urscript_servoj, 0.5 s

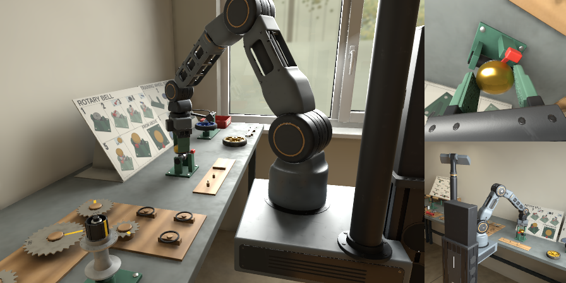R joints 27 22 110 1 47 -63, 450 -196 915, 1 0 -100, -58 81 0, 53. Torso joints 462. Base. Camera 93 678 1206, 26 -92 -28, -96 -27 -2
servoj([0.4789, 0.3799, 1.9204, 0.0116, 0.8254, -1.1068])
rq_move(111)
set_torso([0.462])
set_base([0.000, 0.000, 0.0000])

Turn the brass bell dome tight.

servoj([0.4775, 0.3763, 1.9239, 0.0068, 0.8251, -0.7028])
rq_move(134)
set_base([0.000, 0.000, 0.0001])
